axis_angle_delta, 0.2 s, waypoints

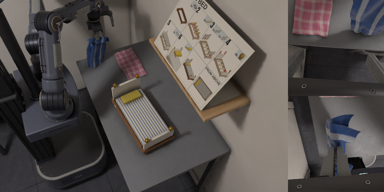R 379 160 977, 0 0 -100, 1 -100 0, 3. L 452 282 935, 0 -47 -88, -100 -1 0, 110. Base. Camera 138 -1022 2019, 25 54 -81, 91 -40 1

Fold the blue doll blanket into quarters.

right position: -0.1 -1.7 -1.7; rotation: 0.99 0.11 0.00 1.1; gripper: 0.0
base: 0.0 0.0 0.0
